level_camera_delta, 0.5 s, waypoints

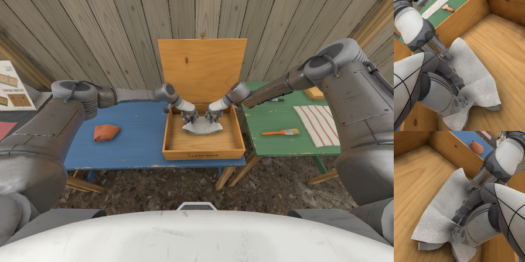R 101 622 509, 0 100 0, -100 0 -2, 6, tips 17 43 133, 25 64 135, 6 66 134, -11 61 131. L -44 622 507, 0 100 0, -100 0 -2, 8, tips 17 -43 133, 25 -66 135, 6 -68 135, -11 -63 131. Base. Head 0 55. Camera 685, 0 82 57, 100 0 0

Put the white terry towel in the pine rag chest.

R501530505501500500494t500506497i499496498m500500499r500505500 L500530505501500500492t500494497i499505498m500500500r500496500 B500500500
